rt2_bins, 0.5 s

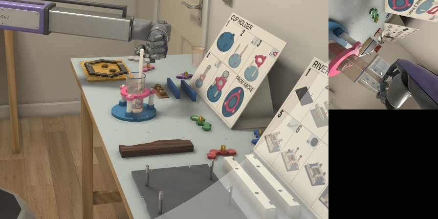R 731 -275 189, -69 -72 -2, 72 -69 0, 0, tips 17 37 104, 19 58 103, 7 33 70, -8 29 64, -17 31 56. Base. Camera 818 -1889 659, 0 93 -37, 100 2 4

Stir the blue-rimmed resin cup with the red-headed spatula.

0 108 100 128 128 128 128 255 128 128 128 128 128 128 128 128 128 128 128 128 128 128 128 128 128 128
